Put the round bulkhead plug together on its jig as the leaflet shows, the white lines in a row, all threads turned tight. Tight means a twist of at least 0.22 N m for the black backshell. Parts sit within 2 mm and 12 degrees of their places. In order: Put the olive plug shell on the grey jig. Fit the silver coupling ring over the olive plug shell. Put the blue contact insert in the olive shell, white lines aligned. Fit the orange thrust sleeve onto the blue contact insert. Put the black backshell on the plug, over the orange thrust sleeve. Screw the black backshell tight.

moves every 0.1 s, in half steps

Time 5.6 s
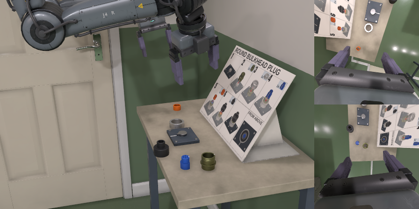C521 R523564483511594533589476540094e434527471 L498574589519598489405516474094e407528570

hold
R501502497
R504506488492494496500
R510510473485486493500
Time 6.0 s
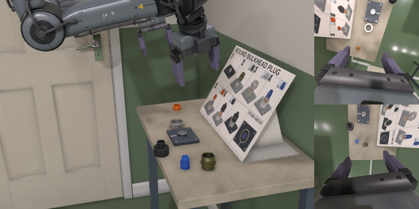C521 R524565481512595530587476543094e434527470 L498574589519598489405516474094e407528570

R515516459474478488500
R522520443464470483500
R529522432457460481500
R540522427452450477500e488506443
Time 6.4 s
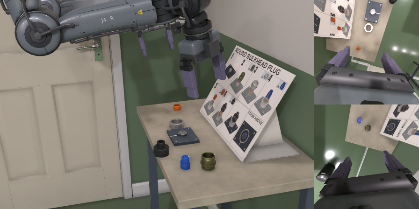C521 R530569468520598506568482571094e434528461 L498574589519598488405515474094e407528570

R545522429446440474500e483504434
R545522440445430475500e483500421
R544522451445422477500e485496414
R537530461448414480500e483490409
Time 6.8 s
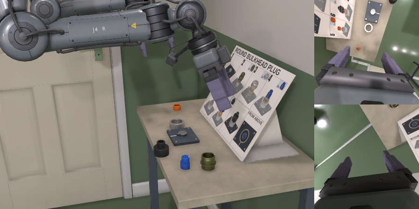C521 R540574455541590483518511598094e431528444 L498574589519598488405515474094e407528570

R521542469451412488500e483482404
R500554475458412494500e486474401
R475568477465412502500e486466401
R448580472470414513500e488458405
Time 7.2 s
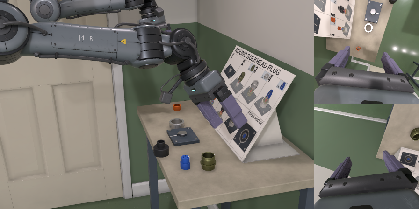C521 R538587449553584488455540580094e428522422 L498574588519598488405515474094e407528570

R420586467478416521500e492452410
R396588456482422527500e492448416
R378580441487432534500e494446424
R370566427491444539500e499446430
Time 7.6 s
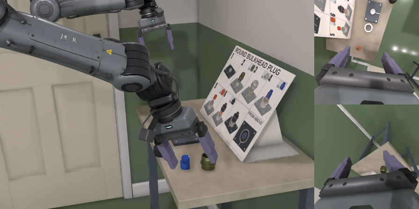C521 R514606438536593502413532536094e427511403 L498574589519598488405515474094e407528570

R372546414493456541500e502446440
R385528407494468538500e504448450
R406510408494480532500e505454460
R427500418493488528500e506462470
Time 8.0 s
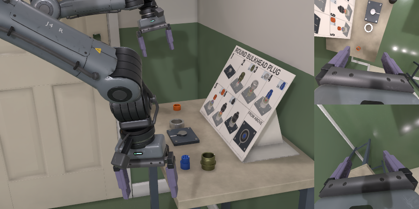C521 R490611418510600503402509515094e427500391 L498574588519598488405515474094e407528570

R444496433493492522500e507470478
R464494453496496514500
R481496475499500509500
R495498491
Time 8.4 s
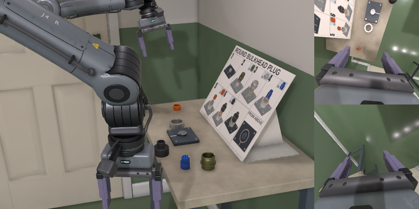C521 R483610409500600500401500512094e428495388 L498574588519598488405515474094e407528570

hold
hold
hold
B504505503
B512514507
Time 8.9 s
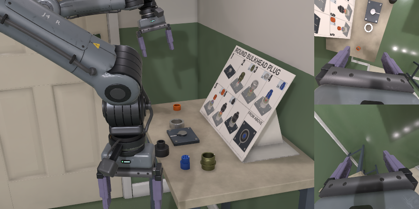C521 R484610410500600500401500512094e429495389 L498574589519598488405515474094e407528571

B520523511
B526530515
B531537519
B535543521
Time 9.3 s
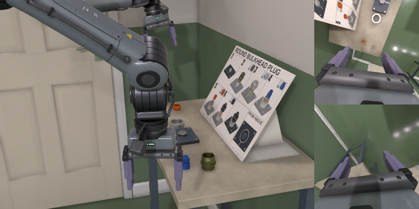C521 R497610429500600500400500508094e442495406 L503574609519598489406515470094e412528586

B538547523
B540549524
B541549525
B539548524
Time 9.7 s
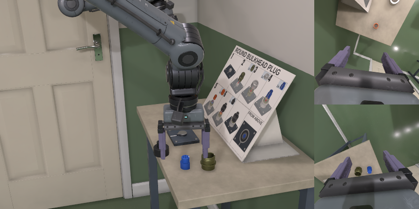C521 R515610463500600500400500500094e462495435 L508574643520598491408516463094e419528613

B537545522
B533540520
B528534517
B523527514
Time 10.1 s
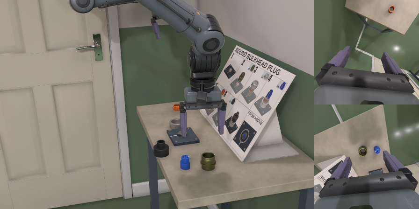C521 R529610492500600500400500494094e478495461 L510574671521597492411516457094e423528636

B516519510
B509510505
hold
hold
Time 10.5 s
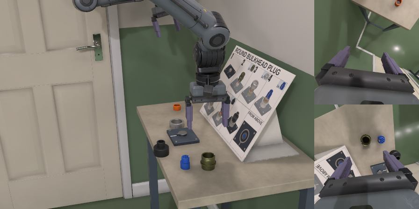C521 R533610501500600500400500492094e482495469 L510574680521598493412515456094e425528643

hold
hold
hold
hold
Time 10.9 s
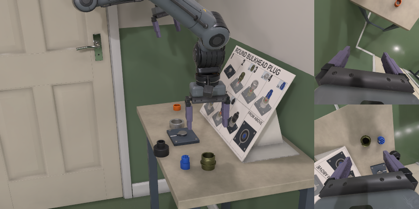C521 R532610501500600500400500492094e482495469 L510574679521598493412515456094e425528642

R500510494
R501520485500500500468
R500536477
R503550471
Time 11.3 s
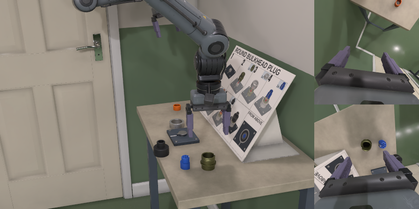C521 R533616497500600500400500492094e482497470 L510574679521598493412516456094e425528643

R501550478
R500542489
R501530496
R499518498
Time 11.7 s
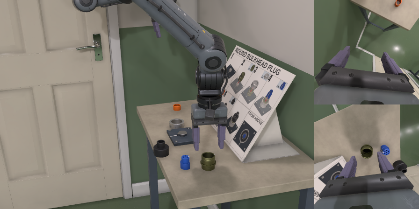C521 R533624495500600501400500492062e483502475 L510574679521598493412516456094e425528643

R499510498
R500506500
hold
hold
hold
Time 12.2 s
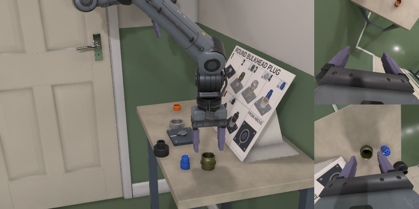C521 R533625495500600500400500492062e483503476 L510574679521598493412515456094e425528643

R501514497
R501528497
R500532500
R499528498497500499465
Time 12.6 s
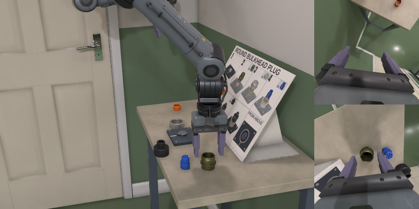C521 R533630494500600501400500492062e484506480 L510574679521598493412516456094e425528643

R500520500
R500514500500500500500
hold
hold
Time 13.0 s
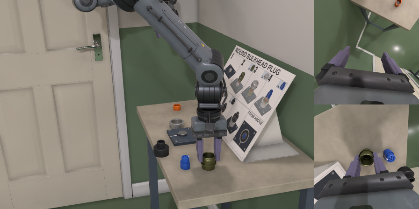C521 R533633494500600500400500492039e484507482 L510574679521598493412516456094e425528643

hold
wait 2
R498486501500498500500
R498472505500492500500
R495460517500472500500
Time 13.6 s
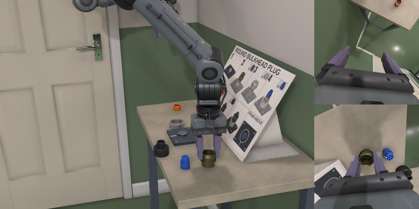C521 R533630495500600500401500489039e484506480 L510574679521598493412515456094e425528643

R490454531500450500500
R487462541500436500500
R487474541501430502500
R489482540501428502500
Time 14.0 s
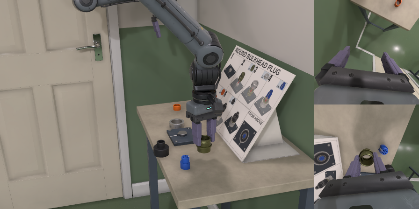C521 R530622503500600500416500446039e485499474 L510574679521598493412515456094e425528643

R489486540500428500500
R488490538500428500500
R490492537500428500500
R489492536500428500500
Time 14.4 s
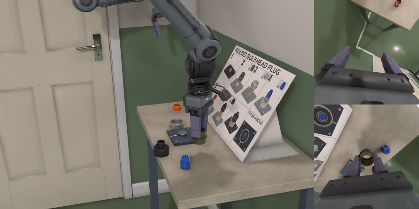C521 R528620511500600500458500409039e489497474 L510574679521598493412515456094e425528643

R489494534500430500500
R489494534500428500500
R489496536501426502500
R490498533501428502500
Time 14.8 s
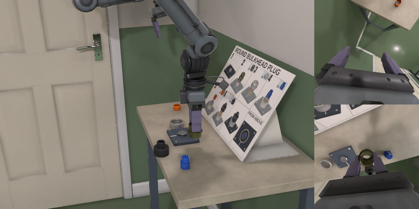C521 R525619519500600500513500401039e493496476 L510574679521598493412515456094e425528643

R489498536502430499500
R489498536502430499500
R489500536500428500500
R489500536500428500500
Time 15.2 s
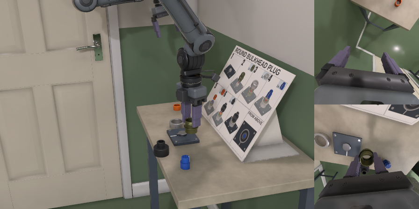C521 R523618527500600500563500422039e496496479 L510574679521598493412516456094e425528643

R486502539500428500500
R487504541500428500500
R489506542500428500500
R487508543500428500500
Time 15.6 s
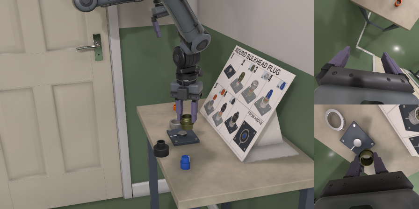C521 R520619536500600500595500468039e500498483 L510574679521598493412516456094e425528643

R484512546500432500500
R487520541500444500500
R490526533500458500500
R493524517500476500500
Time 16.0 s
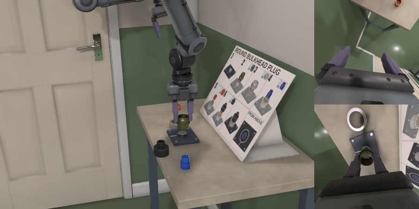C521 R517624545500600500599500511039e503502491 L510574679521598493412516456094e425528643

R498518505
R500512500
R500506500
R499504498
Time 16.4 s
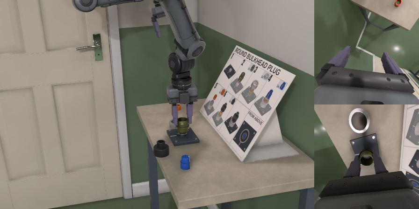C521 R517627546500600500599500515039e503503493 L510574679521598493412515456094e425528643

R499502498
hold
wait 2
R500500500
R500504500
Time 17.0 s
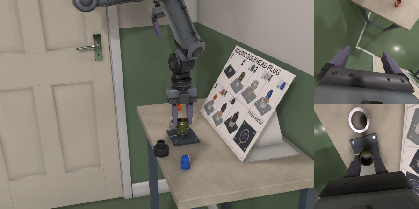C521 R517627545500600500599500514039e502503493 L510574679521598493412515456094e425528643

R500506500
R498508501
R500508500
R500508500
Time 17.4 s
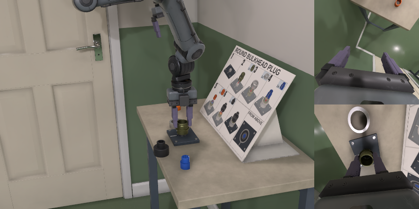C521 R517629545500600500599500514039e502504494 L510574679521598493412515456094e425528643

R500506500
R498506501
R500508500
R500506500
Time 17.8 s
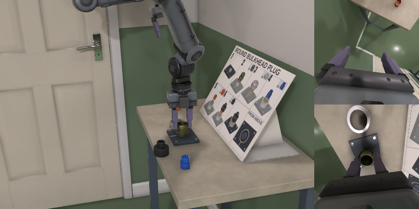C521 R517630545500600500599500515039e502505495 L510574679521598493412515456094e425528643

R500504500
R500502500500502500500
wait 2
R500502500500500500527
hold
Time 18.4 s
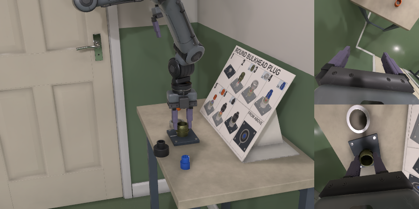C521 R517631545500600500599500514039e502505495 L510574679521598493412515456094e425528643

hold
hold
hold
hold
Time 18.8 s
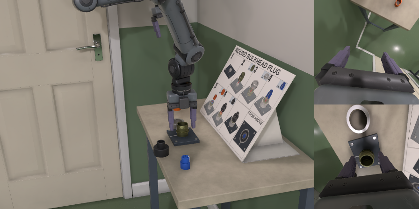C521 R516631545500600500599500514066e502505495 L510574679521598493412516456094e425528643

hold
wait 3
R500486500500500500512
R499472504
R497468527509502501500
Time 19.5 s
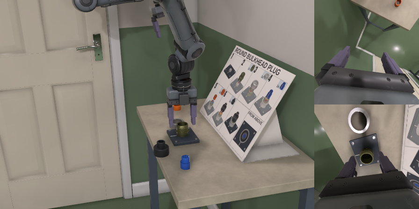C521 R516627546500600501599500514074e502504494 L510574679521598493412516456094e425528643

R490472556520506503500
R487486583531512504500e485510495
R485502596539514503500
R485518579533510503500
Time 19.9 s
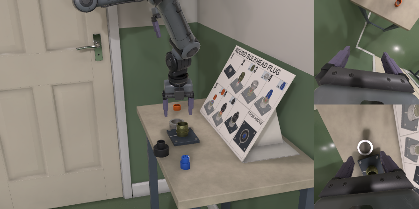C521 R513625564498597525600500505078e500505493 L510574679521598493412515456094e425528643

R495526551520506502500
R498524524
R498520507
R500512500
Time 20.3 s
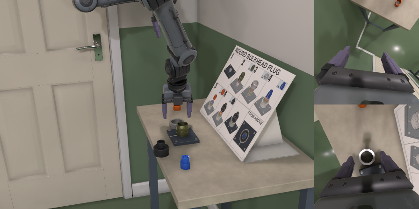C521 R513630569498595530600500504078e498509497 L510574679521598493412516456094e425528643

R500506500502500499500
R500504500
hold
hold
hold
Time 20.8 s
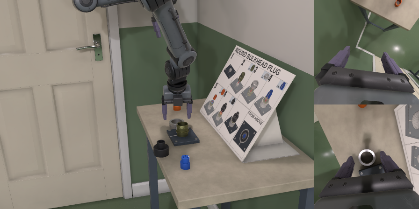C521 R513631569499595531600500504078e498510497 L510574679521598493412515456094e425528643

R499512498
R499524498
R497528499
R498526501500500500465
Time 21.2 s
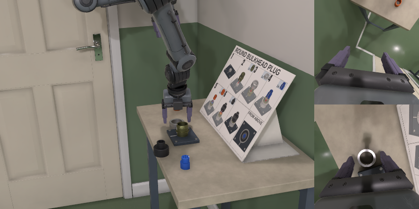C521 R513635569499595531600500504078e497512500 L510574679521598493412515456094e425528643

R499520498
R500512500
R500506500
hold
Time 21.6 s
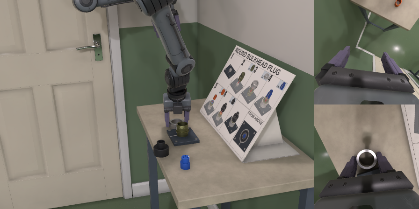C521 R513638569499595531600500503055e496513502 L510574679521598493412516456094e425528643

hold
hold
hold
R500488500500502500500
R501472497500506500500
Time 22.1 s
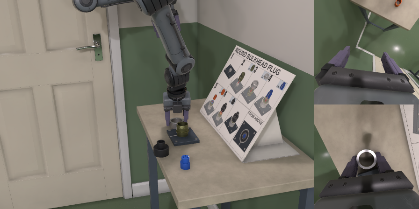C521 R513636569499595531600500502055e496513502 L510574679521598493412515456094e425528643

R505454490500522500500
R505444485500540500500
R505448477500556500500
R507458472500566500500
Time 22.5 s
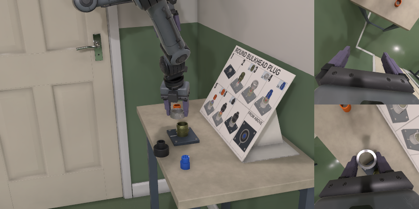C521 R514625565510595529595500468055e494508490 L510574679521598493412515456094e425528643

R507468466500568500500
R508474463500568500500
R508480461500568500500
R507486459500568500500
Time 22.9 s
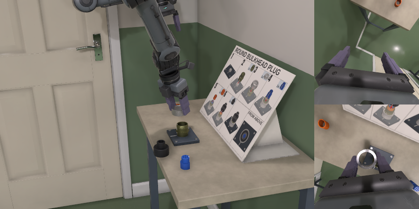C521 R515619556523595520565501424055e487506482 L510574679521598492412515456094e425528643

R507492455500568500500e462502482
R506498451499566498500
R504508456499554498500
R503516467500538500500
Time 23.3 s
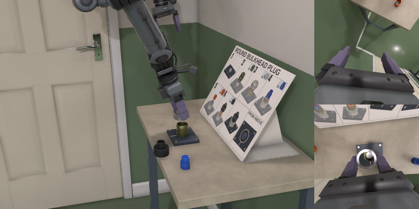C521 R517620547530595508526500403055e480506479 L510574679521598493412515456094e425528642

R502516482500520500500
R501514496
R501510502
R503506501
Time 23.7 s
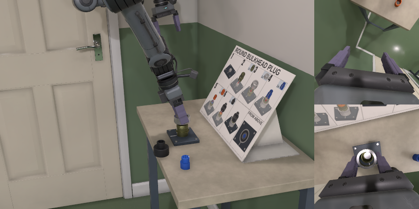C521 R517623545531595507520500402055e478508480 L510574679521598493412515456094e425528642

hold
hold
R498500501
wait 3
R500502500
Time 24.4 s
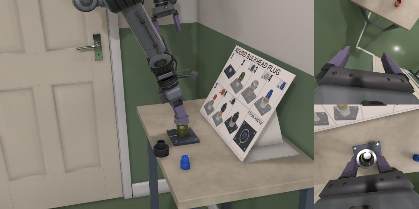C521 R517623545531595507520500402055e479508480 L510574679521598493412515456094e425528642

R500506500
R500508500
R501508502
R501510502
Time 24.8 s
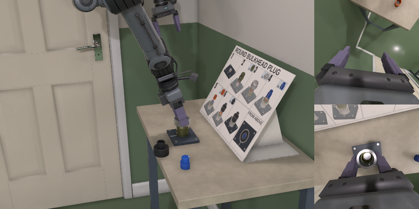C521 R517625545531595507520500402055e478509481 L510574679521598493412515456094e425528642

R500510500
R499510498
R499510498
R500510500
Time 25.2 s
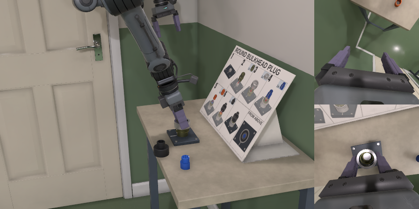C521 R517627545531595506520500402055e478510482 L510574679521598493412515456094e425528642

R500510500
R500510500
R500510500
R500510500
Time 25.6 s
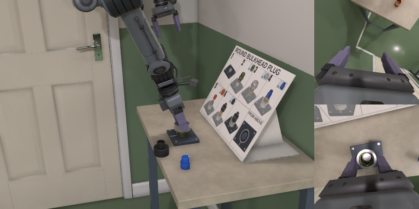C521 R517630545531595507520500402055e478511484 L510574679521598493412515456094e425528642

R500508500
R500508500
R500510500
R501510502
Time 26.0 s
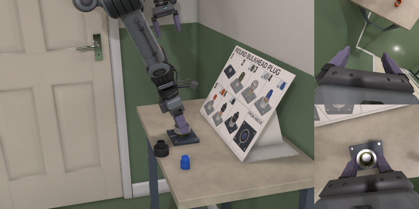C521 R517632545531595507520500402055e478512485 L510574679521598493412515456094e425528642

R501510502
R500510500
R499510498
R499508498
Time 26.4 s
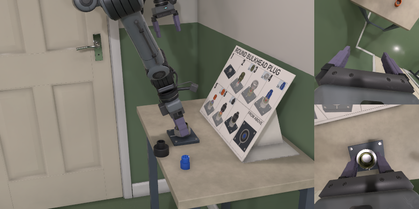C521 R517634545531595507520500402055e478513487 L510574679521598493412515456094e425528642

R500506500
hold
hold
R500502500500500500517
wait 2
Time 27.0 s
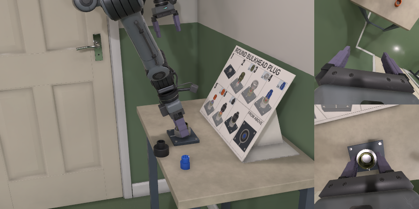C521 R517635545531595507520500402055e478514487 L510574679521598493412515456094e425528642

hold
hold
hold
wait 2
R500486500
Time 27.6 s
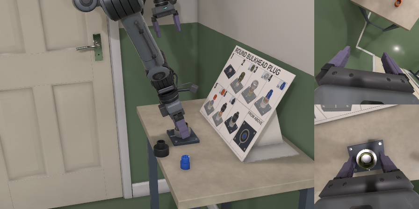C521 R517635545531595506520500402072e478514487 L510574679521598493412515456094e425528642

R500470500
R501452496498502501500
R500440489499508503474
R501448461500532506500
